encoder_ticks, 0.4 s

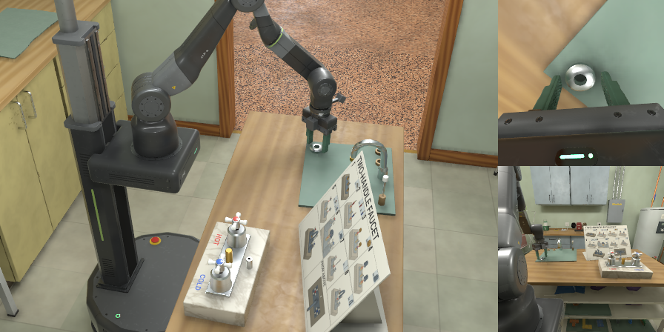R joints -22 49 85 0 46 148, 565 135 30, 0 0 -100, 81 -58 0, 58. Torso joints 503. Base. Camera 710 -1483 1171, -18 77 -61, 98 22 0
1797,2610,3010,2051,2573,3728,58,503,0,0,2048

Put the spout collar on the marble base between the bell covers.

1795,2621,3012,2048,2561,3733,58,503,0,0,2048
